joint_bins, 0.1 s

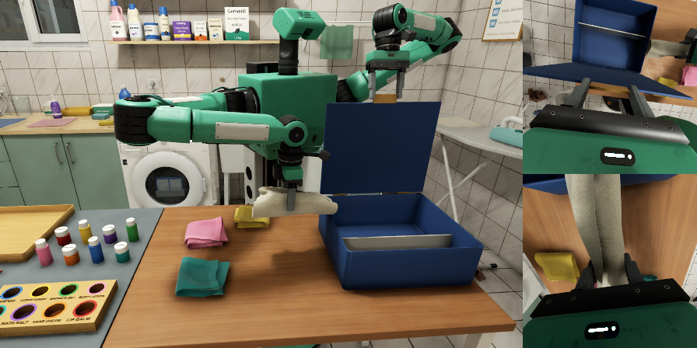R joints 101 55 -102 132 -87 83 7, 418 -213 979, -1 0 -100, 94 -34 -1, 46. L joints 137 41 -95 122 -58 86 56, 411 118 1253, 21 -10 -97, -41 -91 0, 70. Torso joints 629. Base. Camera 1072 -630 1391, -82 42 -39, 45 89 0

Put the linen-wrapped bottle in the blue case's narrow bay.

127 119 130 116 131 129 127 89 128 128 128 128 128 128 128 150 128 128 128 128
